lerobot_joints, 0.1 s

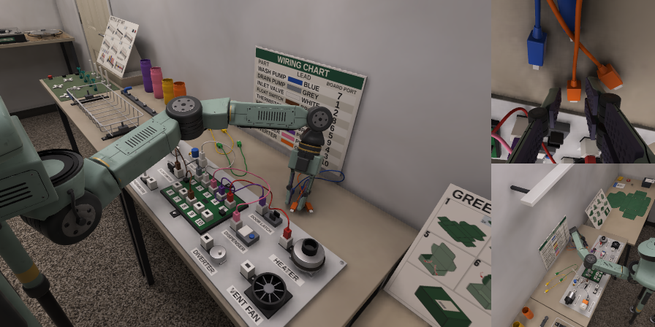R joints -18 102 96 65 54 99 -68, 753 -195 889, -38 -14 -92, 34 -94 0, 28. Torso joints 617. Base. Camera 212 -553 1450, 56 60 -57, 74 -67 3
{"j1.pos": -18.0, "j2.pos": 102.3, "j3.pos": 96.3, "j4.pos": 65.1, "j5.pos": 54.3, "j6.pos": 98.8, "j7.pos": -67.6, "grip.pos": 23, "t1.pos": 616.6, "forward.pos": 0.0, "left.pos": 0.0, "turn_left.pos": 0.0}

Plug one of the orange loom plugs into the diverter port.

{"j1.pos": -16.2, "j2.pos": 100.3, "j3.pos": 96.3, "j4.pos": 60.2, "j5.pos": 52.6, "j6.pos": 101.9, "j7.pos": -65.2, "grip.pos": 22, "t1.pos": 616.6, "forward.pos": 0.0, "left.pos": 0.0, "turn_left.pos": 0.0}
